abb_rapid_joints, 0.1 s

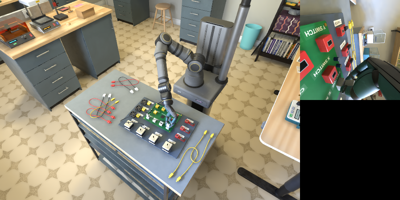R joints -108 -56 -102 126 -34 8 -84, 497 82 895, 63 3 -78, 7 99 9, 5, tips 13 27 104, 13 51 105, 6 37 52. Torso joints 510. Base. Camera 1006 405 1758, -51 -45 -73, -62 78 -5
MoveAbsJ [-107.6,-56.0,-102.2,125.6,-34.1,8.2,-84.0], vmax, fine, tool0;
g_MoveTo 4.9;
Set_thumb [12.8,26.7,104.1];
Set_index [13.1,50.9,104.6];
Set_middle [5.6,37.4,52.5];
Set_torso [510.5];
Set_base [0.0,0.0,0.0];

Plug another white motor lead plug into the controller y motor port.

MoveAbsJ [-108.8,-56.2,-103.0,124.6,-34.2,9.2,-84.0], vmax, fine, tool0;
g_MoveTo 0.0;
Set_thumb [21.7,53.9,91.8];
Set_index [17.6,27.3,93.5];
Set_middle [5.5,37.4,52.5];
